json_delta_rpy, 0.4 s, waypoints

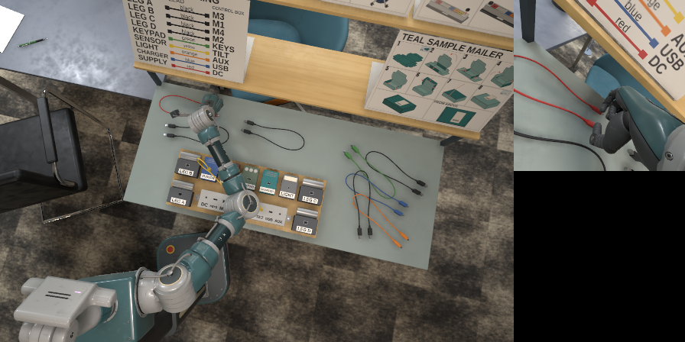R 673 -275 906, -1 0 -100, 96 -27 -1, 12, tips 17 28 106, 17 66 108, 7 44 74, -10 40 66, -22 39 60. Base. Camera 201 -413 2155, 16 -1 -99, -12 -99 -1

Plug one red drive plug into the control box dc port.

{"arm": {"position": {"x": -3.8, "y": -8.3, "z": -42.1}, "rotation": {"roll": 0.0, "pitch": 0.0, "yaw": -0.5}, "thumb": {"thumb_x": -0.8, "thumb_y": -0.2, "thumb_z": -0.1}, "index": {"index_x": 0.0, "index_y": 0.3, "index_z": 0.0}, "middle": {"middle_x": 0.0, "middle_y": 0.1, "middle_z": 0.2}, "ring": {"ring_x": -0.1, "ring_y": 0.0, "ring_z": -0.8}, "little": {"little_x": 0.2, "little_y": 0.0, "little_z": 0.1}}, "base": {"forward": 0.0, "left": -0.1, "turn_left": 0.0}}
